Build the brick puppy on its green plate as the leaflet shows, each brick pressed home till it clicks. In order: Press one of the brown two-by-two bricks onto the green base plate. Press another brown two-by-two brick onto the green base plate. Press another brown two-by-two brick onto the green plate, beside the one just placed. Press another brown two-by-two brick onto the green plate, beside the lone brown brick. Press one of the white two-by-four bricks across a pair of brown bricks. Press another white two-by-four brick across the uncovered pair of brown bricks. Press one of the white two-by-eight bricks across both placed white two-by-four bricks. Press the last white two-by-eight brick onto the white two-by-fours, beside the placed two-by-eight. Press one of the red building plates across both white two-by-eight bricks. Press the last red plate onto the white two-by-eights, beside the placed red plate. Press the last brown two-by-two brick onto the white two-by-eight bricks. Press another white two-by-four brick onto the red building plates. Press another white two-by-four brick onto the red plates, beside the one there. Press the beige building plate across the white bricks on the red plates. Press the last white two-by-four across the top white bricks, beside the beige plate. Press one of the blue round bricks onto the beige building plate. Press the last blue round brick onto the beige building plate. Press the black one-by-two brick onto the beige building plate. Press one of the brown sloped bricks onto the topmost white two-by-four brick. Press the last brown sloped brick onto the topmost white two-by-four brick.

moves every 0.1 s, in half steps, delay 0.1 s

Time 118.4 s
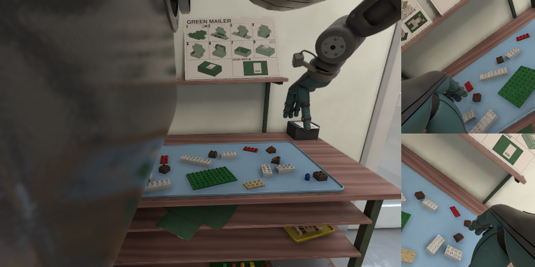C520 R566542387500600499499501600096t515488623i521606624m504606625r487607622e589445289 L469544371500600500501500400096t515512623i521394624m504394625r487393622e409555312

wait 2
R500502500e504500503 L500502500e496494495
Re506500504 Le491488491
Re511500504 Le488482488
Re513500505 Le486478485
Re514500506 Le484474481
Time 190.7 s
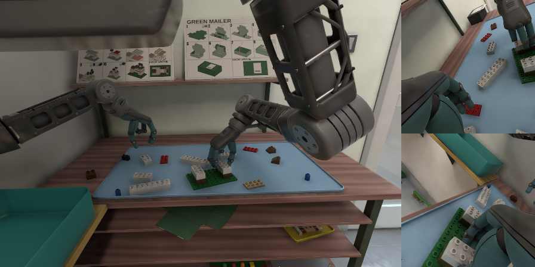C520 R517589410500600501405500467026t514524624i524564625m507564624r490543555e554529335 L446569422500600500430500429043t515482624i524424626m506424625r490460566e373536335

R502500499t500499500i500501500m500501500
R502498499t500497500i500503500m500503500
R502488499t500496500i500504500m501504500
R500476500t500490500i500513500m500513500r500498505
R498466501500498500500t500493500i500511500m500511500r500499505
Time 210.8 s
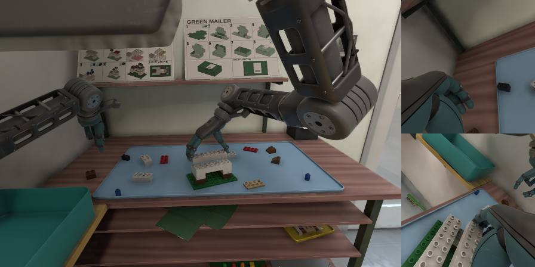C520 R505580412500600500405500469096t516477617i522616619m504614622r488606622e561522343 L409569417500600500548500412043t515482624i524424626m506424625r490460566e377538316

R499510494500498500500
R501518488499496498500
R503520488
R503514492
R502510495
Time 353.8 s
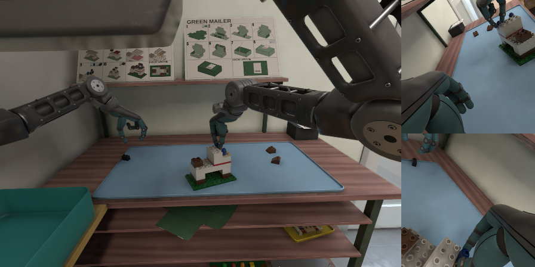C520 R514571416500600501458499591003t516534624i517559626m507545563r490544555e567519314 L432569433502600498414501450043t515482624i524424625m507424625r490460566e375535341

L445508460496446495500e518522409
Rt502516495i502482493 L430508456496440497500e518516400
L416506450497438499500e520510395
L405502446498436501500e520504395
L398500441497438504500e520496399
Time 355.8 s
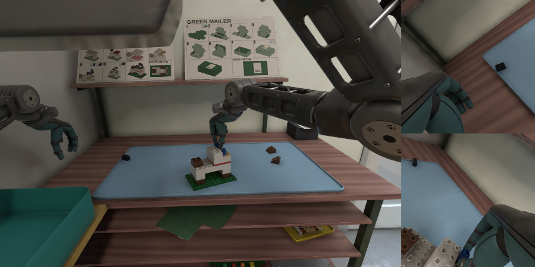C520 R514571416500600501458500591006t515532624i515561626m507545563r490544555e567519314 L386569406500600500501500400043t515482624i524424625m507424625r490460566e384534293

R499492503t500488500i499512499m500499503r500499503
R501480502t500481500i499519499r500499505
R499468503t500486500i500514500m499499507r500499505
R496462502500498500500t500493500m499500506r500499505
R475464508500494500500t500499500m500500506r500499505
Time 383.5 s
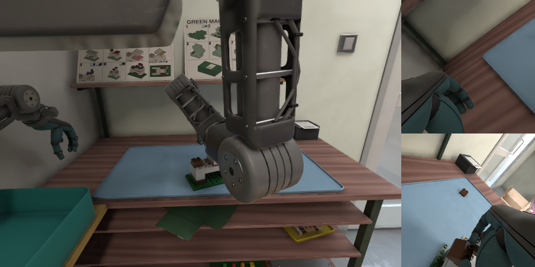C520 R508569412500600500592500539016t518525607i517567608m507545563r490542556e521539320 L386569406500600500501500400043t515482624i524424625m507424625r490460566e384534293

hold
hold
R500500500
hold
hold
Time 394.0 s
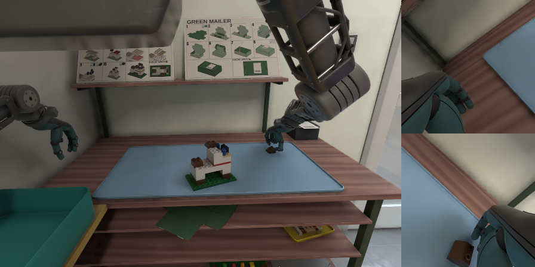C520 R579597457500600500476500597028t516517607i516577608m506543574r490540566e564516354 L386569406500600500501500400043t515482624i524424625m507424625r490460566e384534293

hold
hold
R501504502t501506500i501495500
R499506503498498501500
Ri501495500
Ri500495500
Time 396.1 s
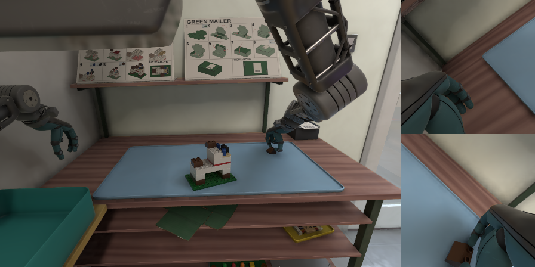C520 R579597457500600499476501597017t517521607i518563608m506543569r490540561e564516355 L386569406500600500501500400043t515482624i524424625m507424625r490460566e384534293

R494456496501496502500
R487438486500488500500t499505497i502491496m500500497r500501497
R468432471500476500500
R444434454500460500500
R427440440500448500500m500501498r500501499
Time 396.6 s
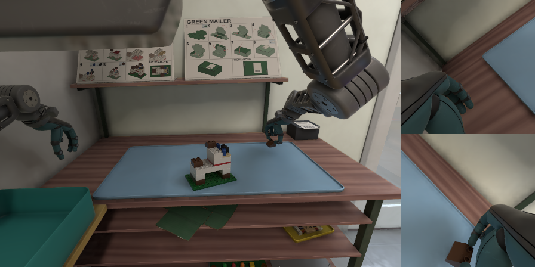C520 R574584454500600500465500594017t517522608i518564609m507543565r490541557e571513345 L386569406500600500501500400043t515482624i524424625m507424625r490460566e384534293

R419446433498444501500
R419448433499442503500
R419450433499442503500m500501499r500501499
R419450433499442503500
R418450431498442501500
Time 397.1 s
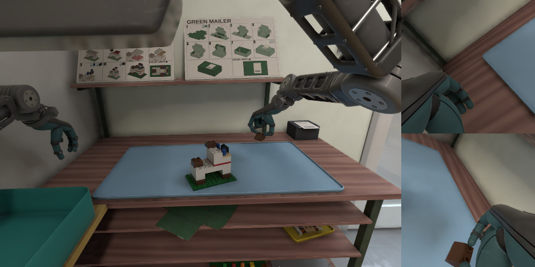C520 R554571437500600500426500567017t517522608i518564609m507545563r490543556e579507335 L386569406500600500501500400043t515482624i524424625m507424625r490460566e384534293

R418454431498440501500
R416460432498440501500
R415468430499438503500
R414478428499438503500
R414490428498438501500
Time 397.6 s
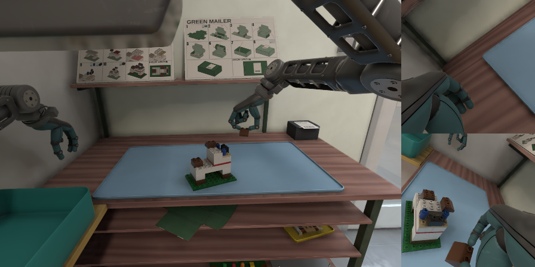C520 R533561420500600500402500521018t517522608i518564609m507545563r490543556e582503334 L386569406500600500501500400043t515482624i524424625m507424625r490460566e384534293

R415496430500440500500
R420502436500444500500
R432510442498452501500
R448518456498462501500
R466528472498476501500
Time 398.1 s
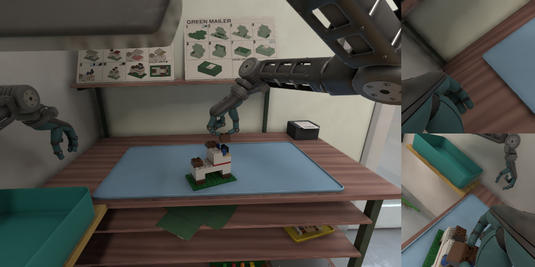C520 R515560406500600500403500477018t517522608i518564609m507545563r490543556e579506337 L386569406500600500501500400043t515482624i524424625m507424625r490460566e384534293

R482530486498488501500
R494522496
R500512500
hold
R502502499500500500500
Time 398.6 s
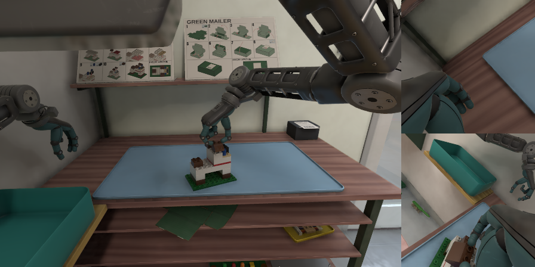C520 R510566402500600499406500466018t517522608i518564609m507545563r490543556e577509338 L386569406500600500501500400043t515482624i524424625m507424625r490460566e384534293

R500500500
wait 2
R497502499502496499500t498504496
R495506498502494499500
R496510500
R501510502
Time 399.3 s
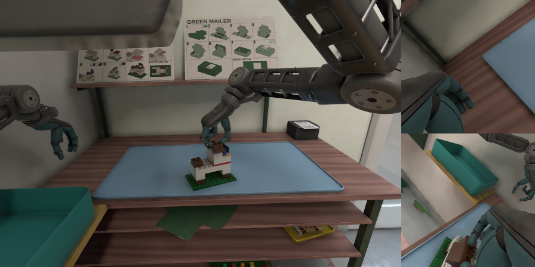C520 R510567402500600500407500464018t516522607i518564609m507545563r490543556e576510338 L386569406500600500501500400043t515482624i524424625m507424625r490460566e384534293

R503508501
R503506501
R500506500
R503504501
R502504499
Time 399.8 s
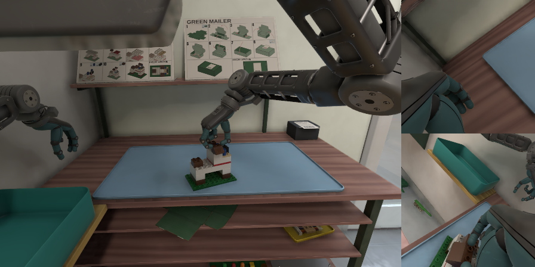C520 R510568402500600500407500464018t516522607i518564609m507545563r490543556e576510338 L386569406500600500501500400043t515482624i524424625m507424625r490460566e384534293

R501504497
R501504497
R504504498500502500500
R502504499500500500500
R500504500500496500500
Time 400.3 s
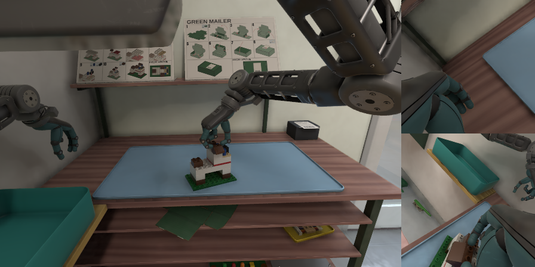C520 R510568402500600500407500464018t516523607i518564609m507545563r490543556e576510338 L386569406500600500501500400043t515482624i524424625m507424625r490460566e384534293

L500500500
R500504500500500500500
R501502497
hold
Rt500503499i501490495
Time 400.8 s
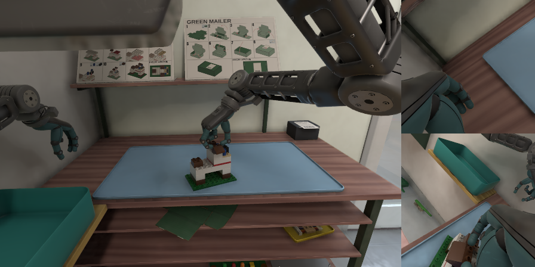C520 R510569402500600500407500463017t515523607i518564609m507545563r490543556e576510338 L386569406500600500501500400043t515482624i524424625m507424625r490460566e384534293

hold
hold
R499504498t499505497i502488493
R498508496
R500508496i502489494
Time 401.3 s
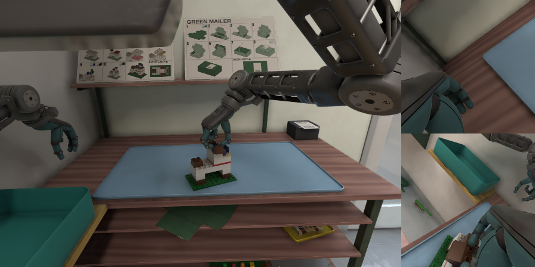C520 R510569402500600500407500463018t516522608i518564608m507545563r490543556e576510338 L386569406500600500501500400043t515482624i524424625m507424625r490460566e384534293

R500508496
R500508496
R498508496
R497510495
hold
R499510494
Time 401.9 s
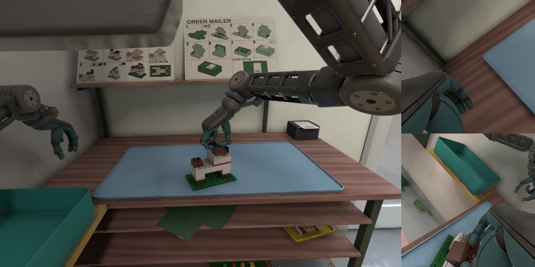C520 R510569402500600501407500463018t516522607i517564608m507545563r490543556e576510338 L386569406500600500501500400043t515482624i524424625m507424625r490460566e384534293

hold
hold
hold
R497504499t499504499i502491497
R497500504t500501499i501497499
R498496505t500499500i500501500
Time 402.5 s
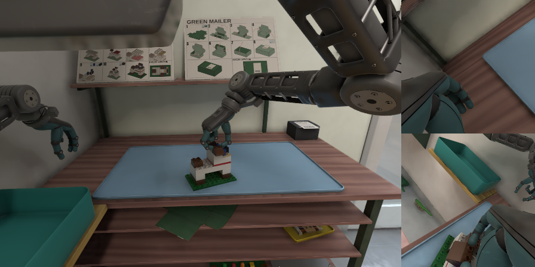C520 R510569402500600501407500463018t516523608i518564608m507545563r490543556e576510338 L386569406500600500501500400043t515482624i524424625m507424625r490460566e384534293

R498486505t499496500i499503499
R499464503t499494500i499506500
R500446500t500497499i499509500m500499505r500498504
R500446500t500501499m500498507r500499505
R500458500m500498508r500499505
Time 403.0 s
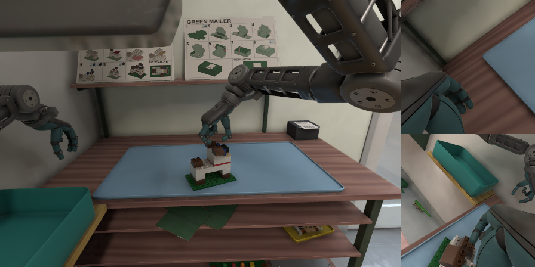C520 R510562402500600500407500463026t516518607i517572608m507544566r490542558e578508339 L386569406500600500501500400043t515482624i524424625m507424625r490460566e384534293

R500478500m500500506r500499506
R500492500r500499505
R500500500m499500502
hold
Rm500500501r500500501
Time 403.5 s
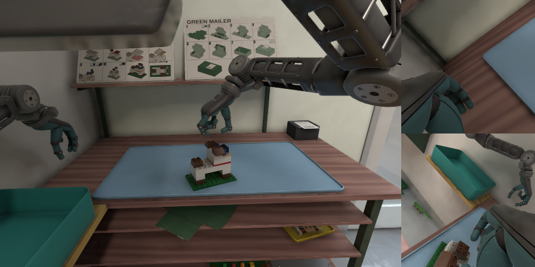C520 R510558402500600500407500463024t516519607i517574608m506543574r490541565e578507340 L386569406500600500501500400043t515482624i524424625m507424625r490460566e384534293

R507498501t499492506i499508507
R521494501t499491508
R540486500i499508506
R558480501t499497503
R576474501t499498501
R588468502t500499501
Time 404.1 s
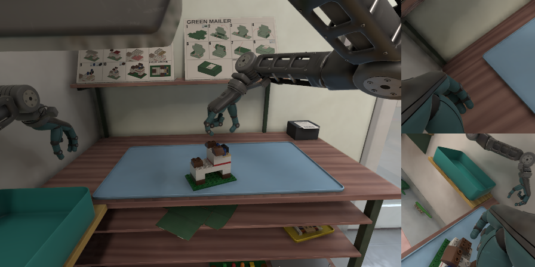C520 R519555402500600500407500463039t514510615i515584616m506544574r490541566e583500337 L386569406500600500501500400043t515482624i524424625m507424625r490460566e384534293

R589468501499500498500
R581472503
R565478502
R550482502
R536488500
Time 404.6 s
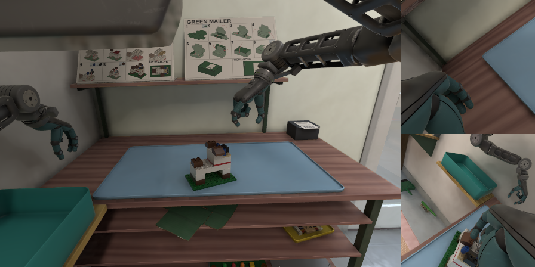C520 R539548402500600500407500463040t515510616i515585616m506544574r490541566e590488332 L386569406500600500501500400043t515482624i524424625m507424625r490460566e384534293

R521492501
R509496500
hold
hold
hold
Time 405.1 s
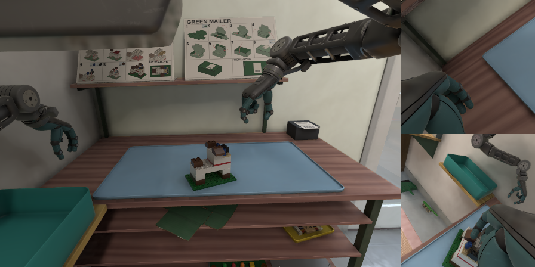C520 R543546403500600500407500463040t515510616i515585616m506544574r490541566e590487332 L386569406500600500501500400043t515482624i524424625m507424625r490460566e384534293

R500500500
hold
hold
hold
hold
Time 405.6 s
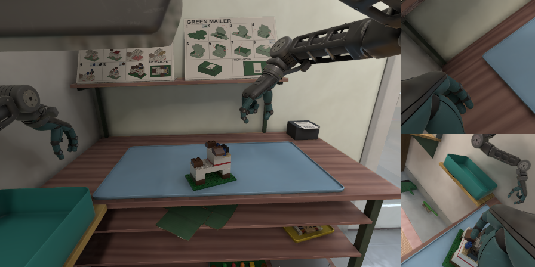C520 R543546403501600500407500463040t515510616i515585616m506544574r490541566e590487332 L386569406500600500501500400043t515482624i524424625m507424625r490460566e384534293

hold
hold
hold
hold
hold
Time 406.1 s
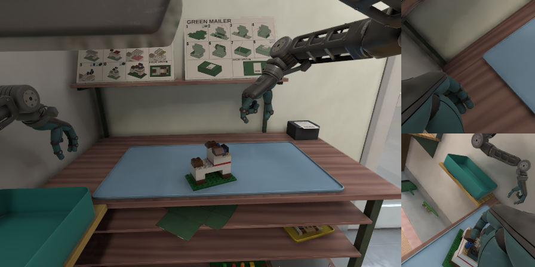C520 R543546403501600500407500463040t515510616i515585616m506544574r490541566e590487332 L386569406500600500501500400043t515482624i524424625m507424625r490460566e384534293

done
